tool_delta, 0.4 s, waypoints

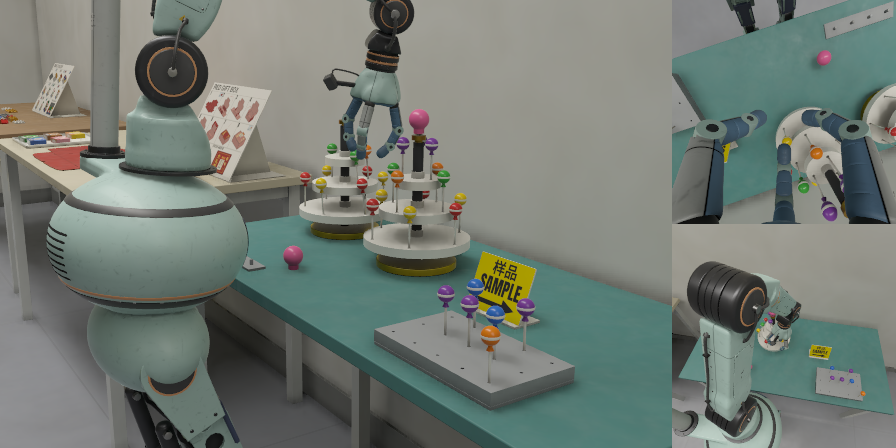R 55 227 1487, -17 98 8, 26 -3 96, 46, tips 0 -31 147, 27 16 147, -27 16 147. Base. Camera 499, 0 24 97, 100 0 0

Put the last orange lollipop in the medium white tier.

R420378507505491522499t500501500i500500500m500500500
